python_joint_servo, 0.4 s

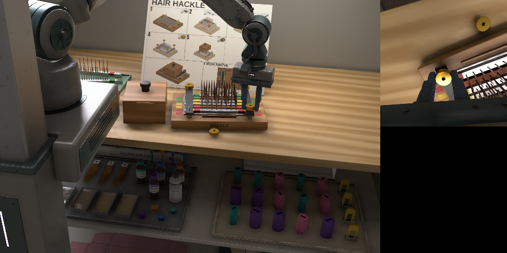R joints 20 69 -51 92 64 53 -87, 395 -447 71, 0 0 -100, 15 99 0, 26. Torso joints 585. Base. Camera -883 -465 716, 86 13 -49, 16 -99 2
arm.servo_j([0.356, 1.199, -0.888, 1.600, 1.125, 0.927, -1.517])
arm.gripper.move(0.026)
torso.move(0.585)
base.move(0.000, 0.000, 0.000)

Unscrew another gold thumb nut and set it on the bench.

arm.servo_j([0.436, 1.117, -0.742, 1.602, 0.969, 0.826, -2.379])
arm.gripper.move(0.000)
